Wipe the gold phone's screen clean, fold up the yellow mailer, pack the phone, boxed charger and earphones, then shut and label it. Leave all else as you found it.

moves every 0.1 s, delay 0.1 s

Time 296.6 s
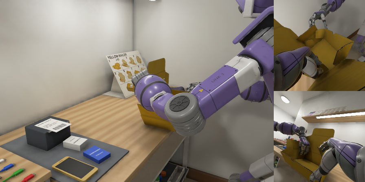C516 R575586507430562466431430515089t515495624i522600625m504598625r487599621e695575499 L524598475499600501449501414000t516460623i522448625m505449623r488449621e537558388

R479502508500501499500i500497500
R479502510500500498500i499498500
R479502511500500498500
R479501510500500498500
R480501509
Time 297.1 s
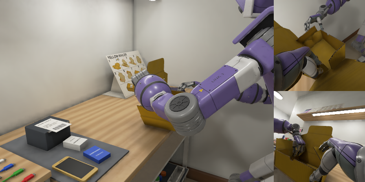C516 R566586511429562468431430519090t515494624i522598625m504598625r487599621e686581503 L524598475499600501449501414000t516460623i522448625m505449623r488450621e537558388

R487501506t500503501
R494502502500500499500t499504501i499499501
R498502500t499505501
hold
R498502500500499499500t499505500
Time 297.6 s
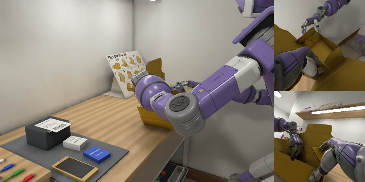C516 R561586513430563467430432520090t515494624i521598626m504598625r487599621e681584505 L524598475499600501449501414000t516460623i522448625m505449623r488450620e537558388

R497505500500496498500t499505501m500499500r500495500
R495508499499493496500t500508502i500496501m500498500
R493510497499494493500
R491512495500497490500t499507501m500498500r500498500
R491512495502499488500
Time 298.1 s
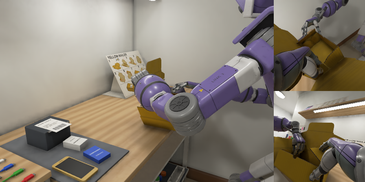C516 R560588512436566462425436515086t517496625i521597626m505597625r487594621e678584510 L524598475499600501449501414000t516460623i522448625m505449623r488450620e537558388

R492512496503501487500
R493513499503501486500
R494512502503501486500r499497501
R495511504502500487500
R497510504502500489500t497503500i500500499
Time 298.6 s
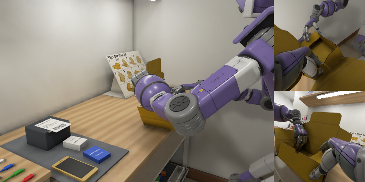C516 R557593511452581466413453513082t518498625i521595627m504596625r489597621e670587510 L524598475499600501449501414000t516460623i522448625m505449623r488451620e537558388

R498508503501500493500t497501500i500501499r498497501
Rt498500500i500502499m500501500r498498501
R499504501500500498500t498499500
Ri500502500
Rt498500500
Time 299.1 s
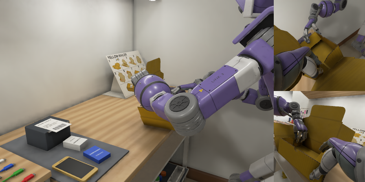C516 R557595512459586468409461512084t517497625i521596626m504596625r489598621e667588512 L524598475499600501449501414000t516460623i522448625m505449623r488451620e537558388

Rr498499501
hold
hold
R497504498502502494500r498499500
R494505493506506487500
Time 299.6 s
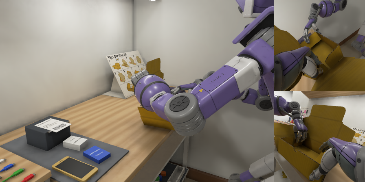C516 R557595512460586468409462512086t517496625i521598626m504597625r489599621e667588512 L524598475499600501449501414000t516460623i522448625m505449623r488451620e537558388

R492505491507508484500t499502500r499499500
R491504491507509484500i500499500
R490503491508509484500r499498501e464505496
R489502491508509484500e463501509
R492504494507507484500t500501500i500501500e465497519
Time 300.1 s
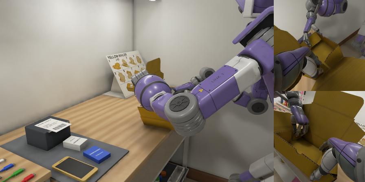C516 R554597508480597485404484522086t515496624i521597626m504597625r489600621e651591507 L524598475499600501449501414000t516460623i522448625m505449623r488451620e537558388

R496507499506505483500r499499500e466496514
R499509502505503482500e469494513
R501509503504502482500t500502501r499499500e471491517
R503507506503501483500e475491515
R505505507503500484500t501503501
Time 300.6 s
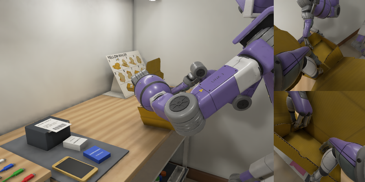C516 R554599507509600497405510530089t514493624i521598626m504597625r488601621e634589516 L524598475499600501449501414000t516460623i522448625m505449623r488451620e537558388

R505502508504499487500
R505500508503498491500t499505501i500499500
R504498509502499494500
R503497509502500496500t499502500r496497501
R502500507m499500500
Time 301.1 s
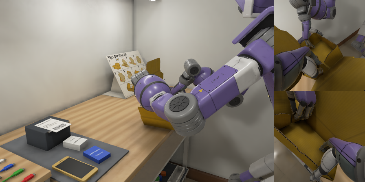C516 R557599510528596504408526530085t515497625i521597626m505597625r492602620e626586519 L524598475499600501449501414000t516460623i522448625m505449623r488450620e537558388

R502504505i500501500m499501500
R503506504500501499500t500498500r496496501
R503508504r495495501
R503509504m499501500r495494502
R503510504500502498500r494493502
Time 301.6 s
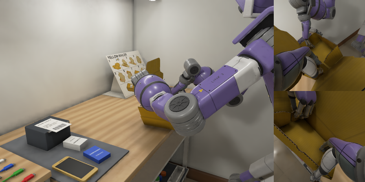C516 R558599511529596505408526529087t515496625i521598626m505597625r492602620e627586520 L524598475499600501449501414000t516460623i522448625m505449623r488450620e537558388

R503509504
Rr493492502
Rr492492502
Rr492491502
Rr493490502
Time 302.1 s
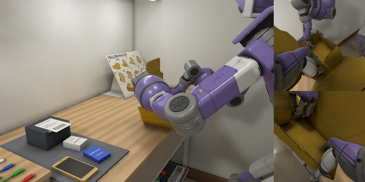C516 R558601511528596506408526529088t515495624i521598626m504598625r491602621e628586520 L524598475499600501449501414000t516460623i522448625m505449623r488450620e537558388

Rt501501500
R503502506r493489503
R503499508500502499500t501502500
R502497509r492490502
R502497509500502499500r492491501
